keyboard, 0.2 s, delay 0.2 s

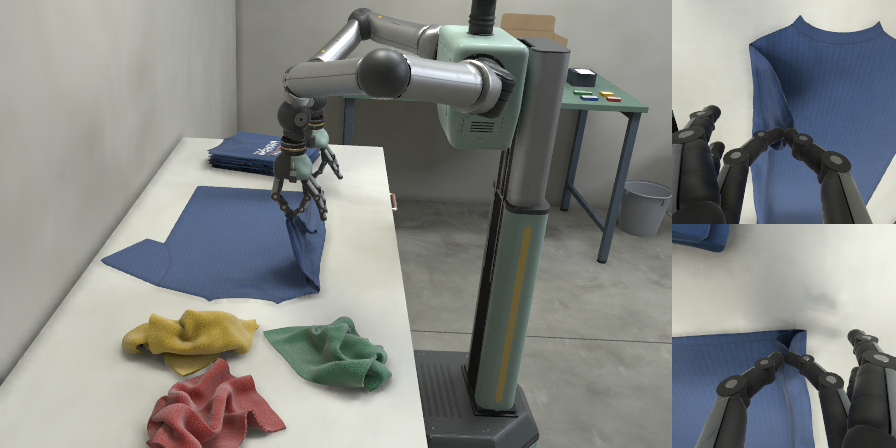R -38 747 2047, 1 100 0, 100 -1 -3, 0, tips 0 -9 146, 23 78 145, 0 7 148, -23 86 142. L -76 660 1536, 0 100 -1, -100 0 1, 0, tips 0 8 146, 23 -77 145, 0 -8 148, -23 -78 145. Base. Camera 1625, 2 41 91, 100 -5 0

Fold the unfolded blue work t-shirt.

R> a8 f8 L> a20 f19
